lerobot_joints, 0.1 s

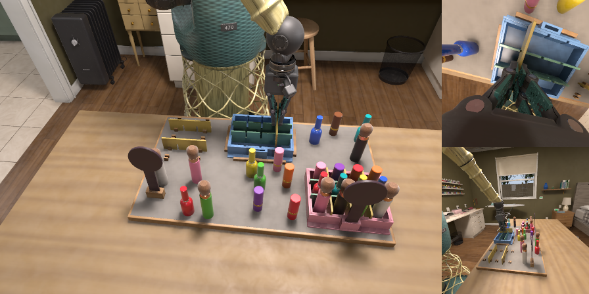R joints 143 -1 35 110 -36 -40 73, 647 68 93, 7 -1 -100, -27 -96 -1, 3. Torso joints 540. Camera 1295 -151 679, -69 6 -72, 13 99 -5
{"j1.pos": 142.5, "j2.pos": -1.1, "j3.pos": 34.9, "j4.pos": 109.9, "j5.pos": -36.4, "j6.pos": -39.9, "j7.pos": 73.5, "grip.pos": 3, "t1.pos": 540.1}

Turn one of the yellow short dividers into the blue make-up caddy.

{"j1.pos": 142.4, "j2.pos": -1.2, "j3.pos": 34.7, "j4.pos": 110.2, "j5.pos": -36.5, "j6.pos": -39.4, "j7.pos": 73.6, "grip.pos": 0, "t1.pos": 540.1}
